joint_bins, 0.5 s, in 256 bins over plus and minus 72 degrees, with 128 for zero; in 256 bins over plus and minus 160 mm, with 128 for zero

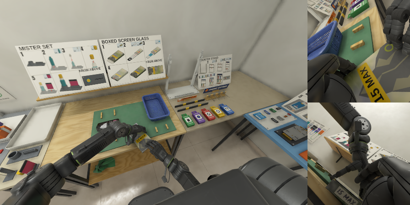R joints -30 8 -11 103 137 -28 -138, 365 -72 32, 69 44 -57, 48 31 82, 42, tips 12 12 104, 18 67 105, 4 67 106, -11 67 103, -23 69 92. L joints 44 23 -73 87 57 -48 -8, 464 -33 24, -5 -2 -100, -41 91 0, 81, tips 12 14 102, 18 -92 103, 3 -89 105, -10 -89 102, -23 -85 87. Torso joints 770. Base. Camera 128 -25 663, 67 -22 -71, -31 -95 0

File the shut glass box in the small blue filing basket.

144 142 123 108 133 99 136 131 128 128 128 128 128 128 128 128 128 128 128 128 128 128 128 128 128 128 128 128 128 128 242 128 128 128 127 128 128 129 127 128 128 128 128 128 128 128 128 128 128 128
